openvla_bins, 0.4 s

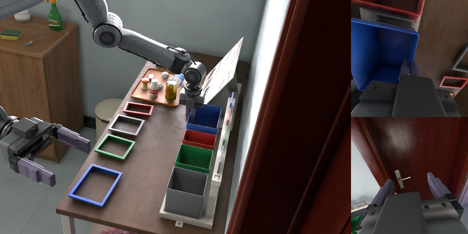R -206 83 719, 89 35 -28, -43 51 -74, 94. L 59 5 1532, -7 81 58, -97 -18 14, 7. Base. Camera 1797, 9 -80 -59

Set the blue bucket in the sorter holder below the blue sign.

128 128 128 128 128 128 255 129 136 131 130 127 129 0 128 128 128
